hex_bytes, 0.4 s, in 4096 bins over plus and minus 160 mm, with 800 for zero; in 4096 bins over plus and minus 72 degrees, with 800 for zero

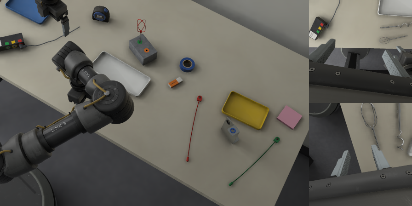R -129 1452 774, 11 99 -7, 48 1 88, 50. L -246 1259 985, 0 100 0, 74 0 -67, 110. Camera 2407, 7 88 48, 100 -8 0

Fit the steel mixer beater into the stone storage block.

88398782D7B15C17308BC8007FF800800800800000
